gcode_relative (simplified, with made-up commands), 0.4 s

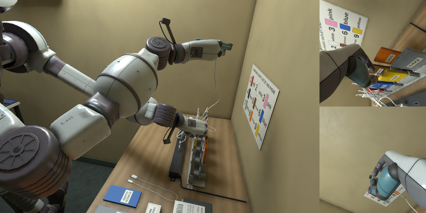R 903 -108 628, 71 71 -1, 71 -71 -1, 2, tips 24 42 133, 27 73 135, 9 55 79. L 874 -68 198, 28 58 -77, -96 24 -17, 7, tips 21 -38 153, 24 -78 155, 9 -54 92. Base. Camera 610 -799 718, 10 89 -44, 99 -10 2

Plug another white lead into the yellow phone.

T1 G91 G1 X0.0 Y0.0 Z0.0 A0.0 B0.0 C0.0 S0.0
T2 G91 G1 X-1.0 Y-4.8 Z-0.6 A0.0 B0.0 C-0.5 S0.0
T2 M100 (thumb) 0.1 -5.6 0.0
T2 M100 (index) 1.1 9.4 0.2
